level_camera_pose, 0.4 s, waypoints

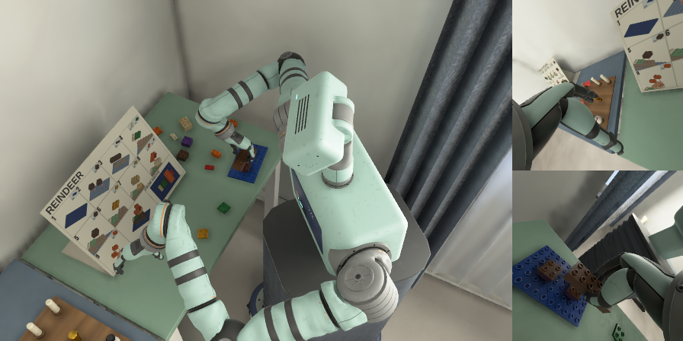R -46 1223 941, 0 100 -1, 93 0 -38, 26, tips 12 20 104, 17 58 105, 3 59 105. L -288 1073 494, 0 100 0, 95 0 30, 81, tips 13 10 103, 18 -89 104, 3 -89 105. Base. Camera 1303, 0 81 58, 100 0 0
R489806485500600499593500462026t500500500i500500500m500500500 L428768373500600500595500530081t500500500i500500500m500500500 B500500500

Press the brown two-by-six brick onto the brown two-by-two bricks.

R493811493501600501595499469011t503527491i500483494m500491497 L428768374
